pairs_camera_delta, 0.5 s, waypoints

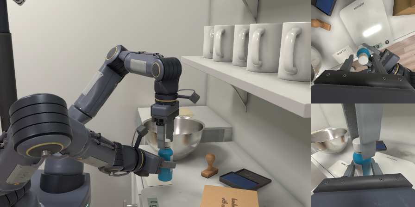R 33 185 972, 68 19 70, 68 17 -71, 44. L 31 116 955, -1 97 23, -40 20 -89, 58. Camera 526, 1 -97 -23

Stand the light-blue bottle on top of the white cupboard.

R: position x=+0 y=+0 z=+0 grip=-5 | L: position x=-8 y=-64 z=+11 rotation rx=-2.7 ry=+1.9 rz=-8.0 grip=+42
